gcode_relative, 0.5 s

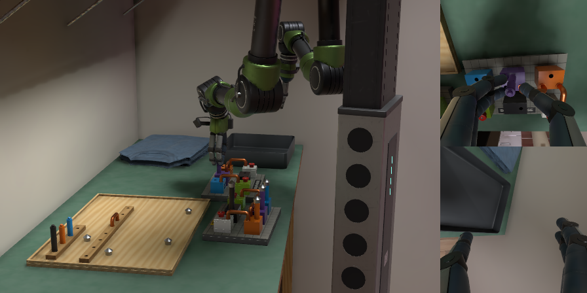R 320 -512 1094, 48 -57 -67, 43 -51 74, 126, tips 0 -75 146, 12 74 147, -12 74 147. L 375 -133 917, -1 5 -100, 9 -99 -6, 20, tips 0 19 146, 12 -18 146, -12 -18 147. Base. Camera -454 1718 1481, 39 -88 -25, -91 -41 0

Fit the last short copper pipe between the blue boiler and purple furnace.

T2 G91 G1 X6.5 Y25.9 Z51.0 A0.8 B-0.1 C-4.9 S19.6
